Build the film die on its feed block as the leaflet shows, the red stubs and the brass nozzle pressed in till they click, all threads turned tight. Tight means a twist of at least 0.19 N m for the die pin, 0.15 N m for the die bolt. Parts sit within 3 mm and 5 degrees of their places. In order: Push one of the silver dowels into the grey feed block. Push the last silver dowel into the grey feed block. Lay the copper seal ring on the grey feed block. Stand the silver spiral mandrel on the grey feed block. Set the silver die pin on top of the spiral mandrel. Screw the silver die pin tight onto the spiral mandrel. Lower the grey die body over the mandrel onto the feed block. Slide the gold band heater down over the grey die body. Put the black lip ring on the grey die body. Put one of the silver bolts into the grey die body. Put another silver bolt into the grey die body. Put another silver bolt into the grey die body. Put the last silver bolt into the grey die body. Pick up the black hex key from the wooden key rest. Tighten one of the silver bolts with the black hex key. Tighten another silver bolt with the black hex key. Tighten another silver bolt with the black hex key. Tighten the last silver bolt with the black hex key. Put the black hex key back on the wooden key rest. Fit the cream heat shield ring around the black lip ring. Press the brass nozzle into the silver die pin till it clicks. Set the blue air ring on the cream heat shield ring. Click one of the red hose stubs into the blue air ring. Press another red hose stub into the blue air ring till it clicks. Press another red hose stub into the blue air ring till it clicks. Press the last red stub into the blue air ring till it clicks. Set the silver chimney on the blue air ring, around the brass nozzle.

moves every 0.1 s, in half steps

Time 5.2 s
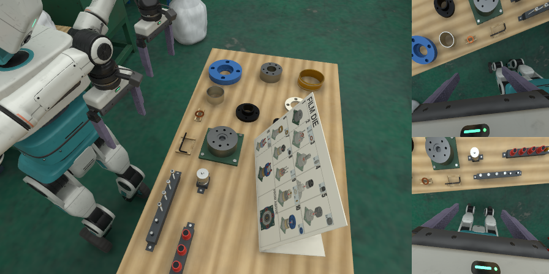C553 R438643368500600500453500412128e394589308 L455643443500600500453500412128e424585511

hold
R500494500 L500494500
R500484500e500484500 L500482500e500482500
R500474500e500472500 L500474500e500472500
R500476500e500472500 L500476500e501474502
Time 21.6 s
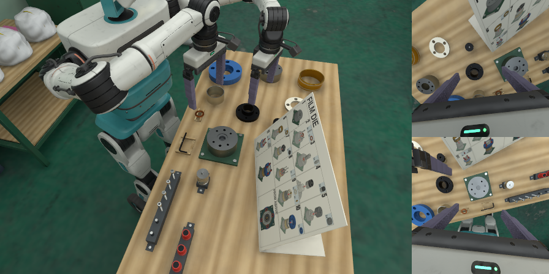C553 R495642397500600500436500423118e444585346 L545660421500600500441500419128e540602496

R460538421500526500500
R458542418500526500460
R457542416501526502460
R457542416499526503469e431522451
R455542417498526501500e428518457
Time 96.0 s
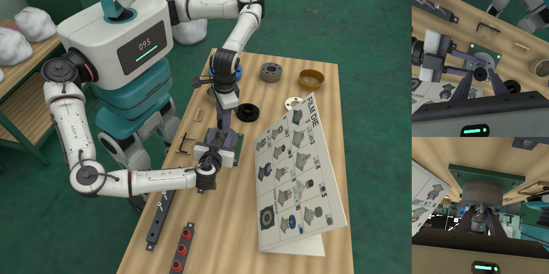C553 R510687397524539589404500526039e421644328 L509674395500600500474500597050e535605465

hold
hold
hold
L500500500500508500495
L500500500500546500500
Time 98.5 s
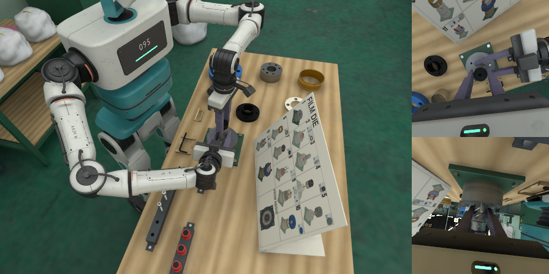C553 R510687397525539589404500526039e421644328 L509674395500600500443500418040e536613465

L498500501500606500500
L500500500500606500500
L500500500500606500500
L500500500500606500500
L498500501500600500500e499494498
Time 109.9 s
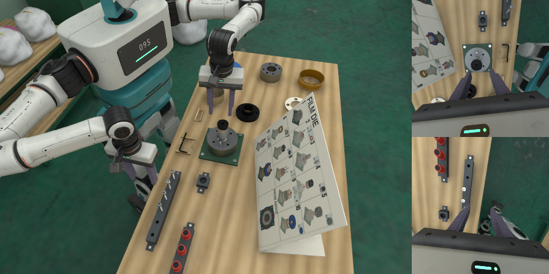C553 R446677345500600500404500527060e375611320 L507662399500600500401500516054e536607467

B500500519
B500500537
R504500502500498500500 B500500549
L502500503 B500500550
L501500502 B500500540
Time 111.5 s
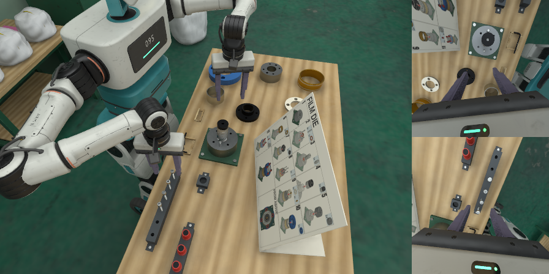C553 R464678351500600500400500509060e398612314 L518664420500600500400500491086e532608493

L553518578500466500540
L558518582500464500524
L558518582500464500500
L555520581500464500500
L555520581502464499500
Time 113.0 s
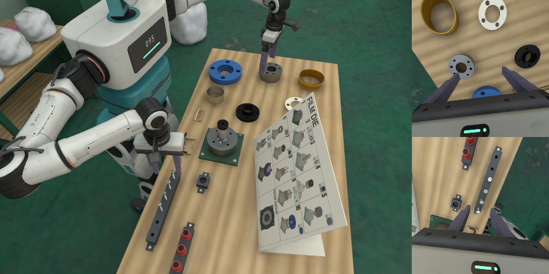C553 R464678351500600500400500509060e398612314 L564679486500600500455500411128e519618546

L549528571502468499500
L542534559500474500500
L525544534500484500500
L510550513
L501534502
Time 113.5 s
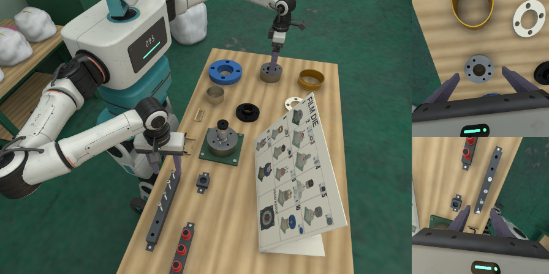C553 R464678351500600500400500509060e398612314 L573690499499600500474499403128e517621548

hold
hold
hold
hold
L501520502e502494499
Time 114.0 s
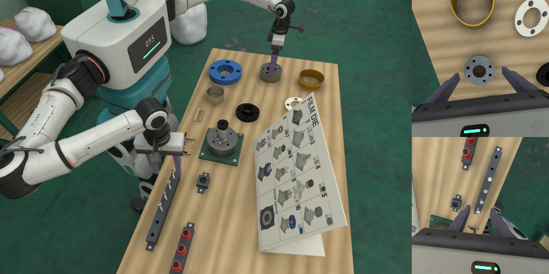C553 R464678351500600500400500509060e398612314 L573691499500600500474500404128e517621548

L501540502e498500501
L501548502e498510501
L500546504
L501526502
L500508500
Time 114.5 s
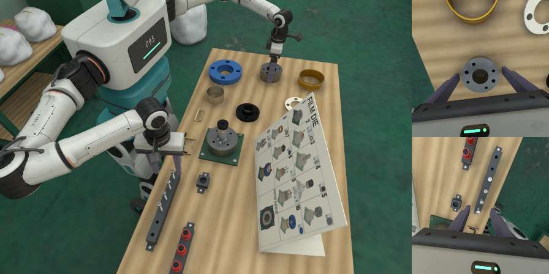C553 R464677351500600500400500509060e398612314 L574701500500600500474500404128e517623548

hold
L500500500500500500460
L500500500500500500460
L500500500500500500460
hold
L500500500500500500460
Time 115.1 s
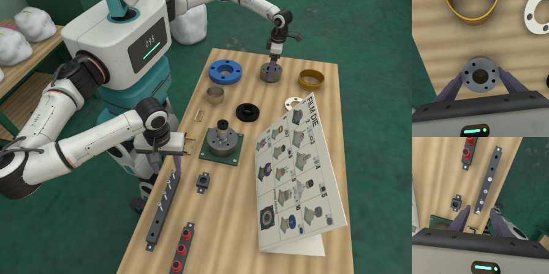C553 R464678351500600500400500509060e398612314 L574701500500600500474500404101e517623548

L500500500500500500490
L500500500500500500490
L500500500500500500490
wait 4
L500478500
L500456500
L501438497
L503434493
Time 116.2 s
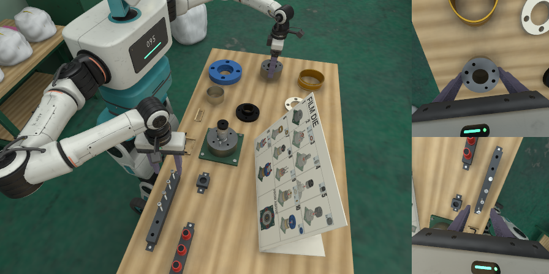C553 R464677352500600500400500509060e399612314 L573697500499600500474500404101e517622548

L500442496
L502462499
hold
hold
hold
hold
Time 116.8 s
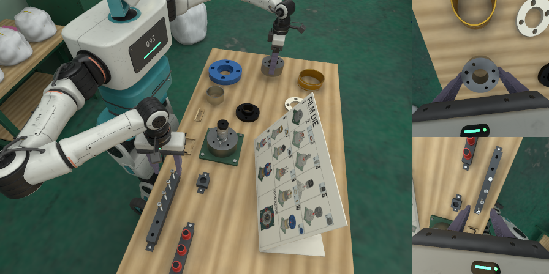C553 R464678352500600500400500509060e398612314 L574692500499600500474500404101e517620548

L496482498
L495480496
hold
hold
L499484498
hold
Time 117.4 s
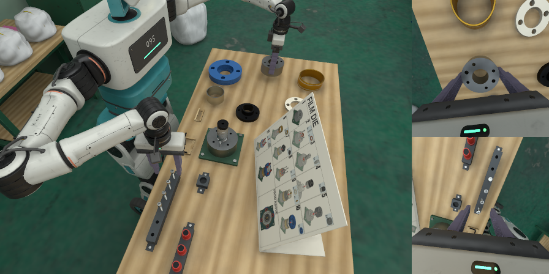C553 R464678352500600500400500509060e398612314 L574691499499600500474500404101e517620548

B500500496
B500500482
L498484497 B500500464
R495500496 B500500451
L498482492 B500500449
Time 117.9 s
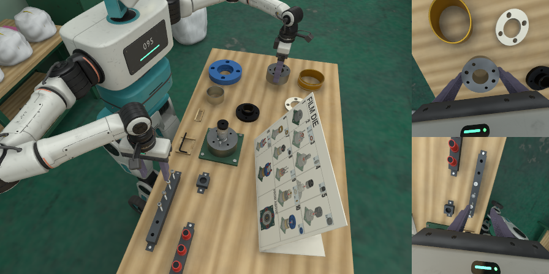C553 R452678347500600500402500520060e386612317 L578691481499600500463500407101e525620539

B500500458
R497500502 B500500476
hold
R499500503 L498486508
hold
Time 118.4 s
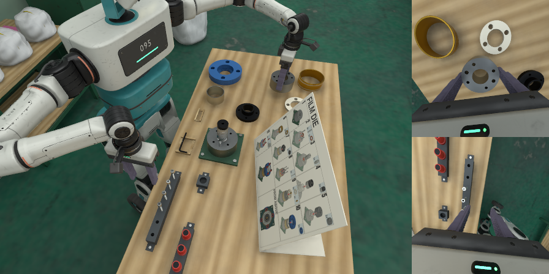C553 R446678345500600500403500526060e375612320 L580691472499600500457500409101e532620529

L497484499
R496500498
hold
hold
hold
L479474480500496500500
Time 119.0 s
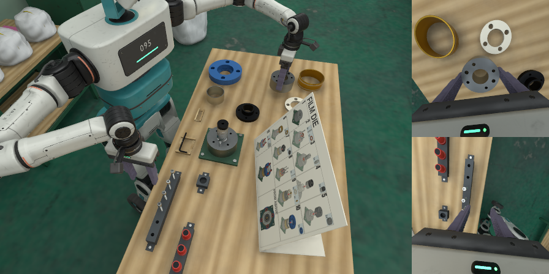C553 R446678345500600500403500526060e375612320 L580691472499600500457500410101e532620530

L458464457500490500500
L442454434499486498500
L435450427499484498500
L430448423500484500500
L432450424498482501500
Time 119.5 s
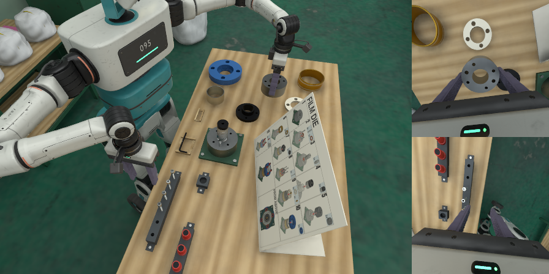C553 R446678345500600500403500526060e375612320 L565684456500600501470501405101e535619524

L432448424498482501500
L430448425500482500500e517480450
L430450423499484498500e517478443
L432450424500484500500e516480437
L432450424498482501500e513476432
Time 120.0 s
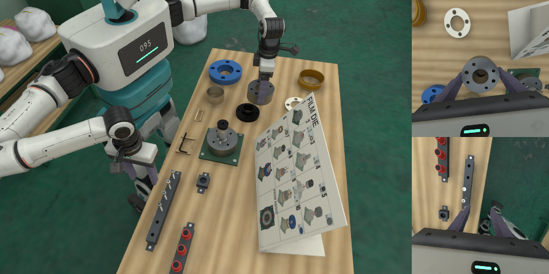C553 R446677345500600500403500526060e375612320 L547674435500600501486501401101e539615509

L432450424497482499500e509478434
L432450424497482499500e505474427
L432448424500482500500e501470420
L433450426500482500500e496474416
L432450424497484499500e490472417
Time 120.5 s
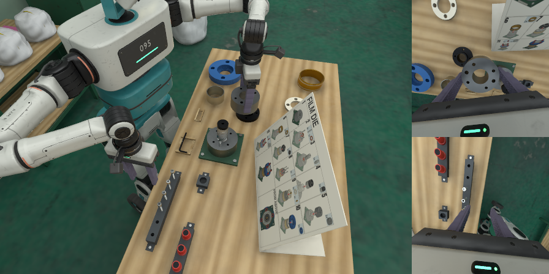C553 R446678345500600500403500526060e375612320 L529665415499600501504501400101e541609487

L432452424497484499500e484468419
L431452427499482498500e477466416
L435460430499482498500e474472422
L441474437498486501500e473480432
L464500463498492501500e484498458
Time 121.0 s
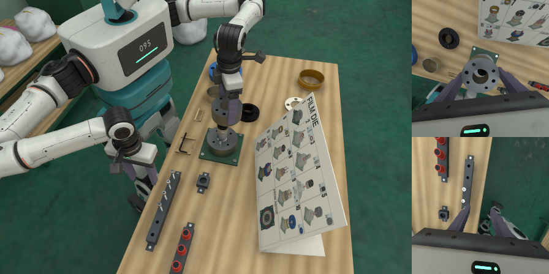C553 R446678345500600500403500526060e375612320 L511658395500600501520501402101e535603465

L488520488e498510489
L501520502e503512501
L502504503e501502502
L498492501e500494504
Le499492503
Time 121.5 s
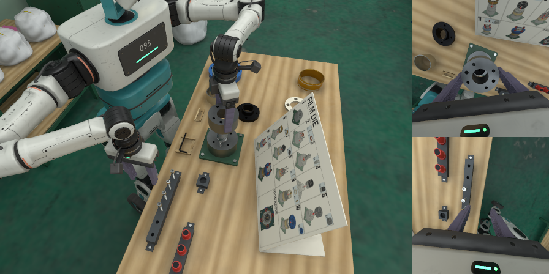C553 R446678345500600500403500526060e375612320 L509664394499600500521500402101e535606464

hold
hold
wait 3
L499486503
hold
L499486503
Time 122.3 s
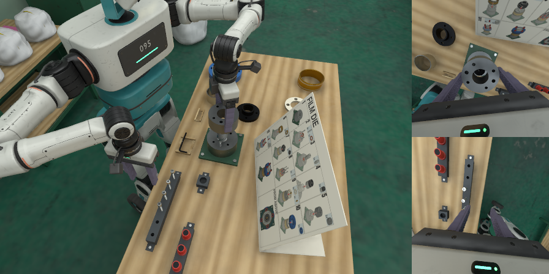C553 R446678345500600500403500526060e375612320 L510664394500600500521500402101e535606464

hold
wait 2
L496494505
L495506508
L497518507
L499522503
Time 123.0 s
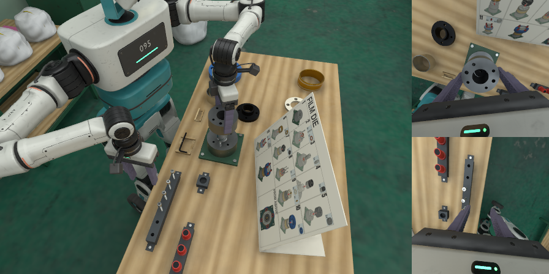C553 R446678345500600500403500526060e375612320 L509668395500600500521500402101e535608465

L498526501
L498528501
L498528501
L500526500
L500514500
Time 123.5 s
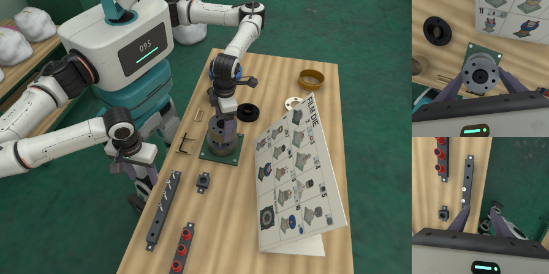C553 R446678345500600500403500526060e375612320 L510679395500600500521500402101e536614465

L500498500500498500500
L498488501500500500500
L498488504500502500500
hold
L497490502500498500500
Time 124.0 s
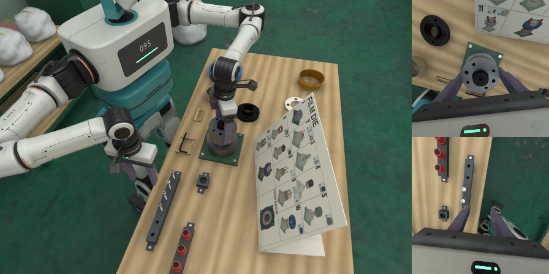C553 R446678345500600500403500526060e375612320 L510681395499600500521500402101e536615466

L496488500
L497490499502502499500
L497498499
L498508501500500500500
L499510503
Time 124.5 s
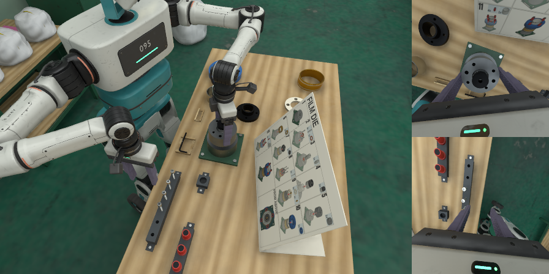C553 R446678345500600500403500526060e375612320 L509684395500600500521501402101e536617465

L499504503
L498494501
L498490501
hold
hold
L498502501500500500523
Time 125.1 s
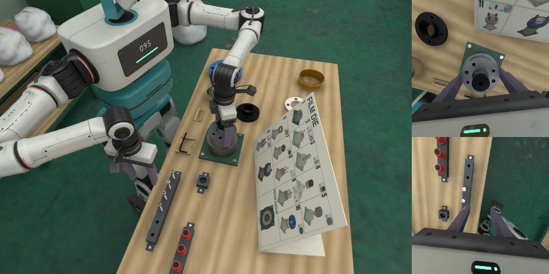C553 R446678345500600500403500526060e375612320 L509686395499600500521500402101e536618465

hold
hold
hold
hold
hold
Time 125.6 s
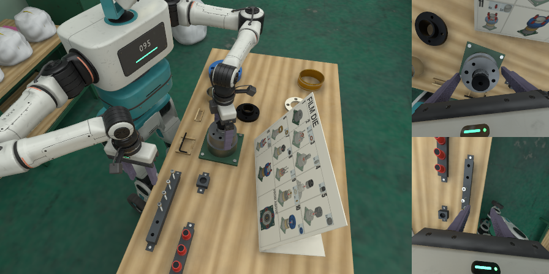C553 R446678345500600500403500526060e375612320 L509686395499600500521500402124e536618465

L501488502
L501466502
L500444500
L498436501e496458498
L500434500e497456502
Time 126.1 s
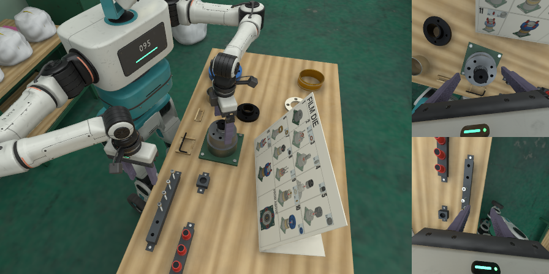C553 R446678345500600500403500526060e375612320 L509676395499600500521500402124e536612465

L504434502e497466502
L519444516500500500504
L543462537501498497500
L565486554
L577504563501500497500
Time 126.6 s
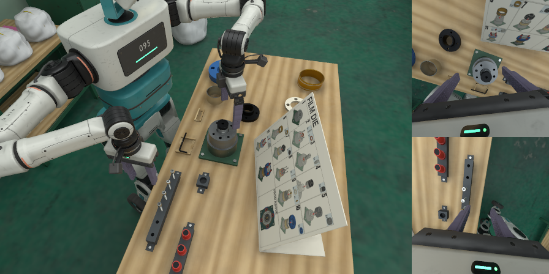C553 R446678345500600500403500526060e375612320 L516664400501600500521500402128e538607474

L583514569501500497500
L586516570502498496500
L586516570502498496500
L584516571
L584516571502500496500
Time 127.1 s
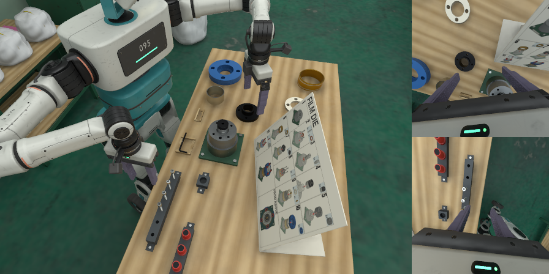C553 R446678345500600500403500526060e375612320 L541668421503600500522500402128e541611495

L586516570501498495500
L586516570501498495500e493502558
L584516571
L586514570502500496500
L585516568502498496500
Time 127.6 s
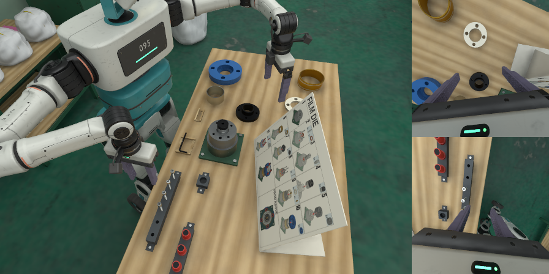C553 R446678345500600500403500526060e375612320 L562672439506600501523500403128e539613511

L585514568501498495500
L584514571
L584516571500498496500
L586516570501498495500
L586514570
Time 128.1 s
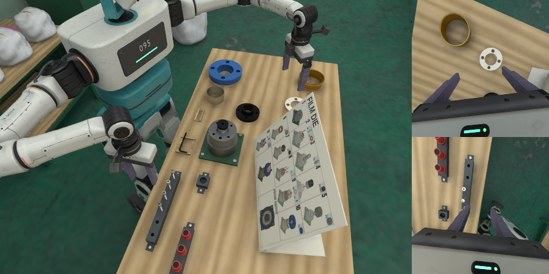C553 R446678345500600500403500526060e375612320 L587677460509600502524500403128e537616519

L585516568502500496500
L585516568501498495500
L585516568501498495500
L581518566
L576526562501500495500
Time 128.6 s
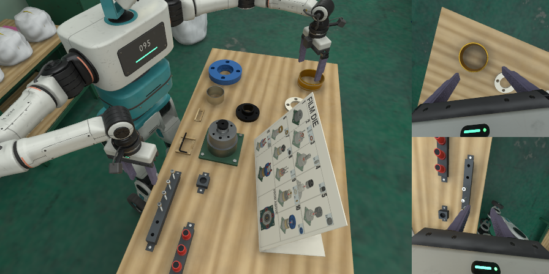C553 R446678345500600500403500526060e375612320 L610682479511599503525500403128e538618515

L559536544
L531550521
L509544504
L502522499
hold
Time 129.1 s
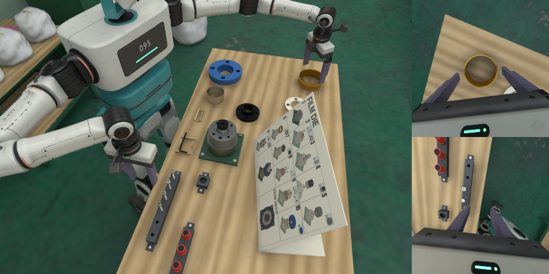C553 R446678345500600500403500526060e375612320 L618691485513599504525500403128e539621510

L499500498
hold
hold
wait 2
L502500499
L502502499
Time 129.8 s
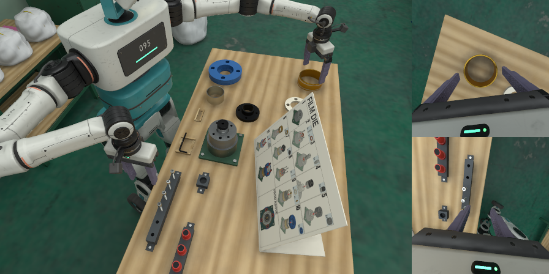C553 R446678345500600500403500526060e375612320 L618691485514599504525500403128e539621511

hold
hold
hold
L500520500
L502542499
L502550499
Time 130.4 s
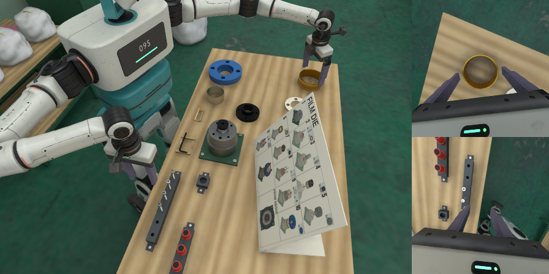C553 R446678345500600500403500526060e375612320 L618696485513599504525500403128e539623510

L500546500
L501528502
hold
hold
L500498500500500500480
hold
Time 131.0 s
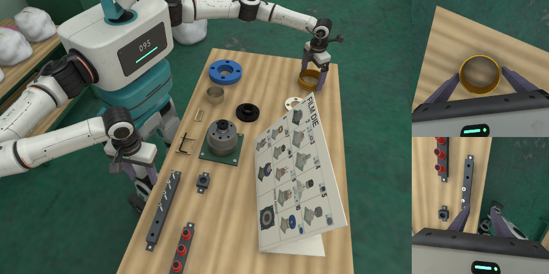C553 R446678345500600500403500526060e375612320 L618702485513599504525500403128e539626508

hold
hold
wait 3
L500500500500500500495
hold
hold
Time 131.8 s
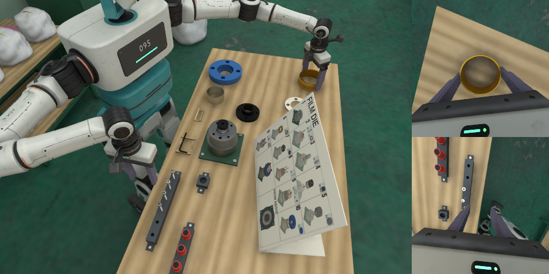C553 R446678345500600500403500526060e375612320 L618702485513599504525500403112e539626508

L497476499
L495454496
L476444479500504500500e494470529
L452450459500510500500e489472544
L432460445500514500500e487478548
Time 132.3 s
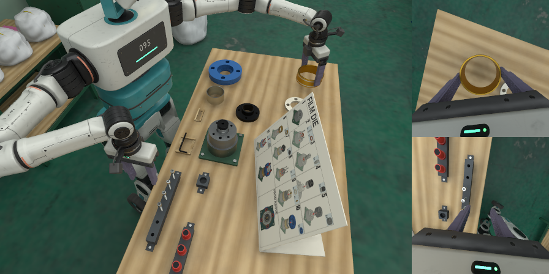C553 R446678345500600500403500526060e375612320 L611691479514599504520501402112e538621515

L420468436498516501500
L417470431498518501500
L417470431499518503500
L416470429499518503500
L416472429500518500500
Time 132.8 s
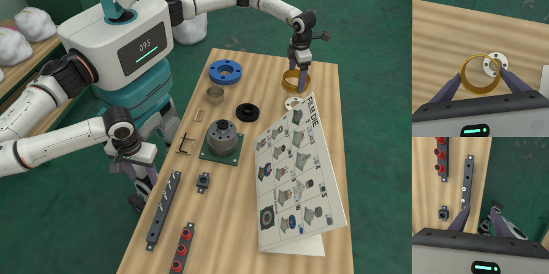C553 R446678345500600500403500526060e375612320 L589683461514599501504500400112e536618521

L416472429500518500500
L416470429499518503500
L416470429499516503500e508482474
L416470429498516501500
L416470429500518500500
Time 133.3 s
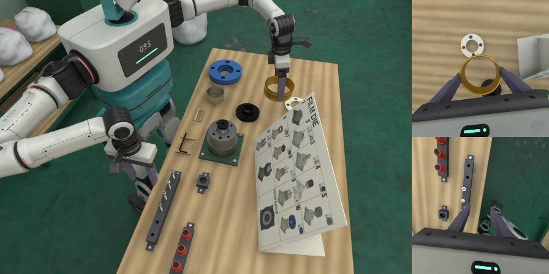C553 R446678345500600500403500526060e375613320 L566676442515599499488500401112e537615516

L417470431501518502500
L417472431501518502500
L417472431498518501500
L417470431498518501500
L417470431498518501500
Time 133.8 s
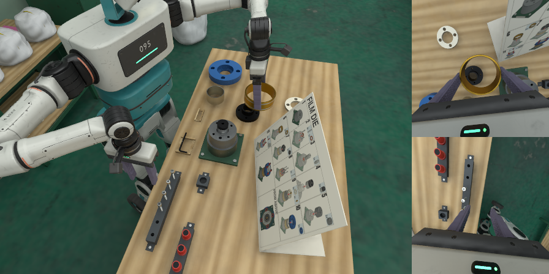C553 R446678345500600500403500526060e375613320 L546669425514599497473500404112e540611501

L417470431500516500500
L417472431500516500500
L417472431500518500500e492474421
L418472433498518501500e486472418
L418474433498518501500e481478418
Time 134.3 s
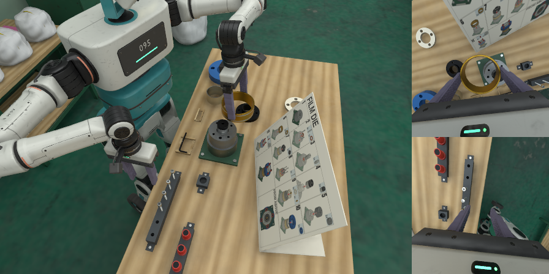C553 R446678345500600500403500526060e375612320 L521661404513599494457501410112e539605479

L422484435499518503500e477488418
L443516452500512500500e483504440
L467550473500506500500e493518469
L488560491498502501500
L496550498
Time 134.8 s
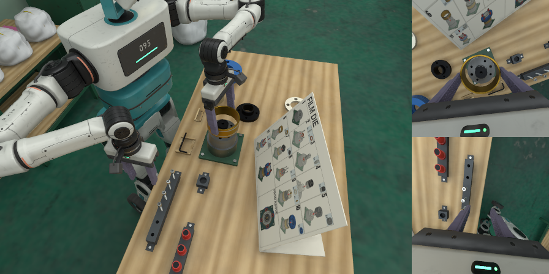C553 R446678345500600500403500526060e375612320 L510669395512599493450500414112e536607466

L500532500
L502518499
hold
hold
hold
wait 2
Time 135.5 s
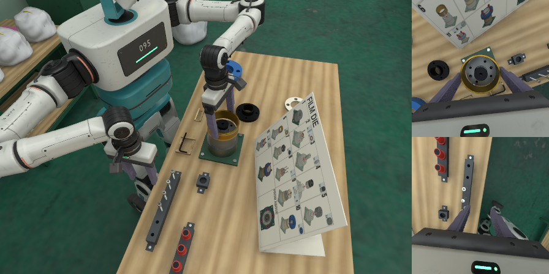C553 R446678345500600500403500526060e375612320 L510673395512599493450500414112e536609466

L498510501
L498522501
L498530501
L500532500
L500534500
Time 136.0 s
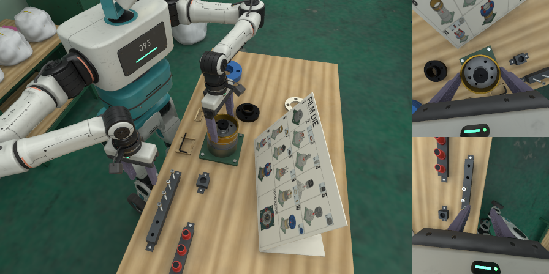C553 R446678345500600500403500526060e375612320 L510679395512599493450500414112e536612466

L500532500
L498526501
L498520501
L500510500
hold
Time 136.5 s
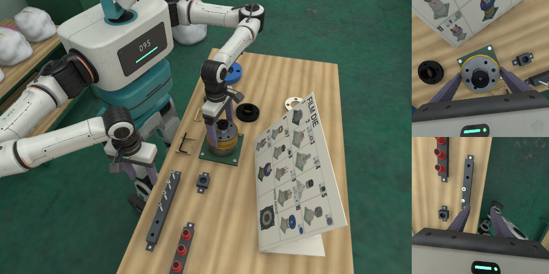C553 R446678345500600500403500526060e375612320 L510686395512599493450500414112e537616466

hold
L500502500501500502516
hold
hold
hold
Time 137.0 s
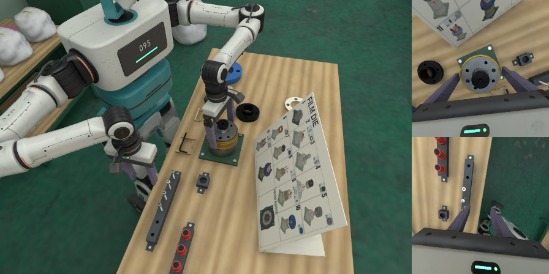C553 R446678345500600500403500526060e375612320 L510686395512599493450500414128e537616466

L500486500
L500464500
L500444500
L500436500
L501434502
